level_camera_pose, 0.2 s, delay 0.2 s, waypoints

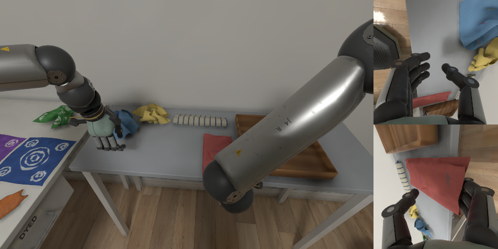R 115 517 359, 7 69 72, -6 72 -69, 70, tips 0 -45 145, 23 43 146, 0 43 147, -23 43 147. L -235 446 434, 10 96 25, 7 -26 96, 24, tips 0 22 145, 23 -20 147, 0 -20 146, -23 -20 147. Base. Camera 551, 0 65 76, 100 0 0
R529629340507569572494572431070t500500500i500500500m500500500r500500500 L441611358510596525507474596024t500500500i500500500m500500500r500500500 B500500500

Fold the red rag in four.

R529630339506570571494572430058t500506500i500492500m500492500r500492500 L441611358510596524507475597024t500501499r500499500 B501500500
